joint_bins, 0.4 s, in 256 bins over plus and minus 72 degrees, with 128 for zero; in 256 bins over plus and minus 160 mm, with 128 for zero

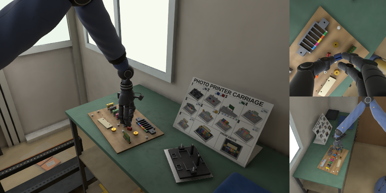R joints 20 131 -71 108 -42 26 -47, 186 -908 94, -8 3 -100, -67 74 7, 11, tips 0 -19 176, 15 20 178, -15 10 176. Torso joints 626. Base. Camera -692 -567 736, 79 -39 -47, -45 -89 -1

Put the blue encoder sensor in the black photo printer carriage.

130 132 110 121 136 133 110 0 128 127 129 128 128 128 128 129 128 128 128 128 128
